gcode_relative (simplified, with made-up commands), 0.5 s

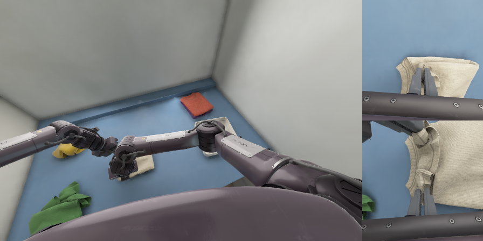R 321 249 49, 16 34 -93, 27 -92 -29, 5. L 437 288 49, 8 -29 -95, 24 -92 30, 5. Base. Camera 128 -8 690, 59 -10 -80, -16 -99 0

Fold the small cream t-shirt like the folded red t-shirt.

T1 G91 G1 X-0.4 Y-1.0 Z-0.6 A0.0 B0.0 C0.0 S45.4
T2 G91 G1 X1.3 Y-1.1 Z0.9 A0.0 B0.0 C0.0 S44.6
